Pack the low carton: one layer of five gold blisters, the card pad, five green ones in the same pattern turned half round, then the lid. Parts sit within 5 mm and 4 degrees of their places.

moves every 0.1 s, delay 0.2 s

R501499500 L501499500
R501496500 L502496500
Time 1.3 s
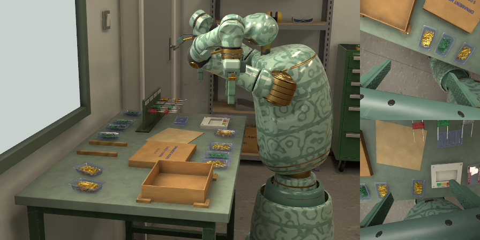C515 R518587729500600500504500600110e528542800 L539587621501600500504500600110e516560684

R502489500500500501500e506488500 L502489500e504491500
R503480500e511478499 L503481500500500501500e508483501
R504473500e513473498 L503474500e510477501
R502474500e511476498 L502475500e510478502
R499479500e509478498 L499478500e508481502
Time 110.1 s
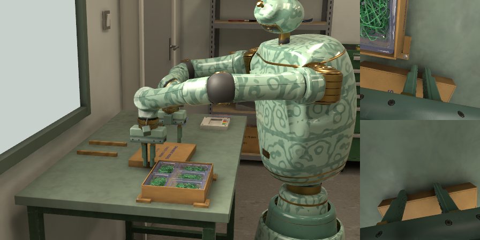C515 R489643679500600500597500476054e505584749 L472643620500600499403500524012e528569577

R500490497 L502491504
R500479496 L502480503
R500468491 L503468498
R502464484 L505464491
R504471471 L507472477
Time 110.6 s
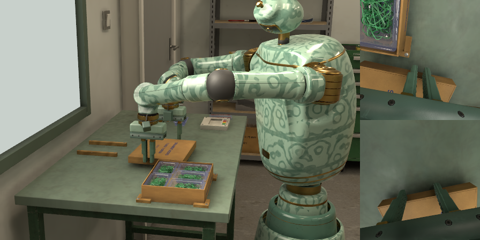C515 R489636678500600501597500476054e504580748 L473637619499600498403500524012e528565576

R505483459499499500500 L508483465
R506492451499498500500 L510493457502499499500
R506496449 L510497455
R507498451e490505454 L510498457
R506498455 L509498462
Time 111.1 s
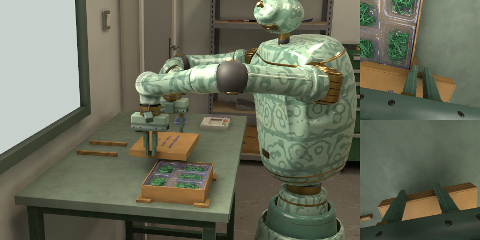C515 R491628662501600501597499477054e499577735 L476629602499600499403500523012e533559564

R505498464499498501500 L508499470500499499500
R503498474 L507499480
R502499485 L505499492501500500500
L502499500
hold
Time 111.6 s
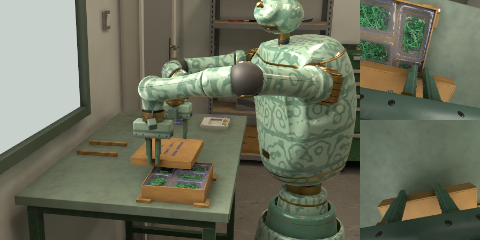C515 R494628644501600502598500478054e495577716 L479629585499600499402500522012e540558551

R500498497 L502498504
R500498497
R500498495 L502498502
R501499486 L503499493
R503498474 L506499480501499499500
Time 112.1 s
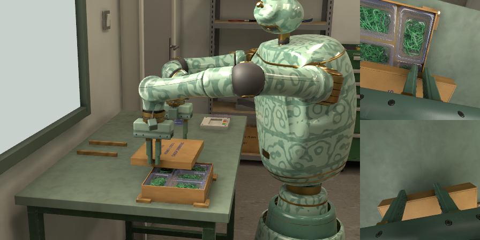C515 R494628644501600501598500478054e495577715 L479629584499600499402499522012e541558550

R505498460498498501500 L509499466
R507498450 L511498456
R508498445499498501500 L511498451501499500500
R508497444499498501500 L511499450
R507497445e517500448 L511499451501499500500
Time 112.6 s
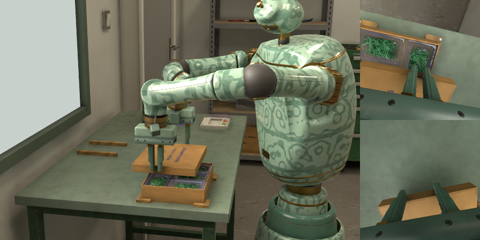C515 R496628627501600501598500479054e496577701 L482628567499600499402500521012e547558543

R507498448498498501500 L510498454501499499500
R505498458498498501500 L509498464501499499500
R504497470 L507498476
R502498483 L504499490
L502499499
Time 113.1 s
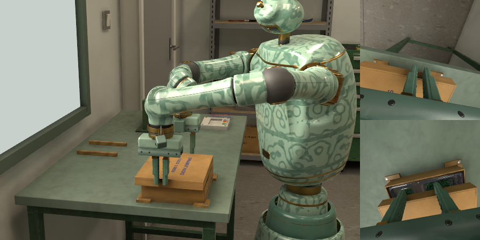C515 R500628602501600502598500481054e506575673 L487628542499600499402500519012e557559534

hold
hold
R503500518 L504497523
R506501535 L507496540501500500500
R505503532 L506496537
R503505515499499500500 L504499520
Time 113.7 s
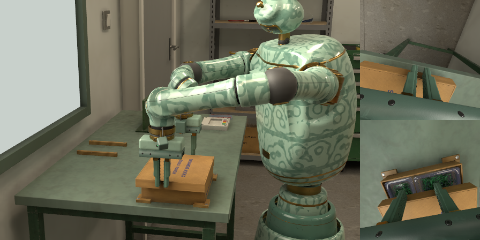C515 R500628603500600501598500481054e505576675 L487628543499600499402500519012e558559534

R502507502 L502504507
R501509499 L501507504
R500509498 L501507503
R500508497 L501507501
R500508496 L501511501
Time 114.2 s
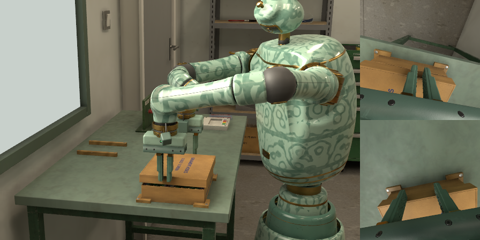C515 R502631612500600501598500482054e501578684 L488629552499600498402499519012e557558534

R500508498 L501514502
R500506499 L501514504
R500503499 L501510504
L501505503
hold
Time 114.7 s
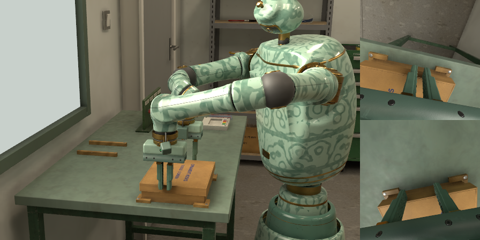C515 R501636612500600501598500482054e502581684 L488635552499600499402499519012e556562534

hold
R501494502 L500499499
R502486506 L500493494
R502470510e495486510 L499475491
R503456512e494477511 L499458490
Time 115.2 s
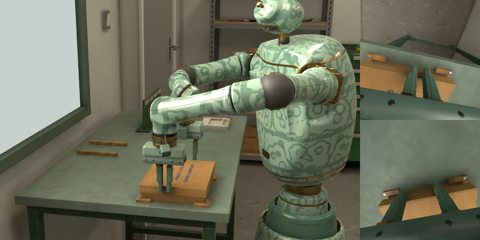C515 R502635612500600500598500482054e501581684 L488636551499600499402500519012e556562534

R504449518e493471515 L497447484
R505452523 L496448478
R504461522 L496457478
R503473517 L498470484
R502486509 L499484491
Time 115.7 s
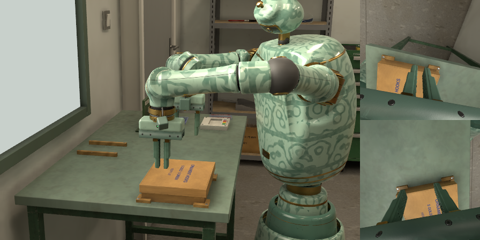C515 R504611622499600499598500482054e498567693 L486612542499600500402499519012e559551535

R501495503 L499494497500500500500
L500499500
hold
hold
hold
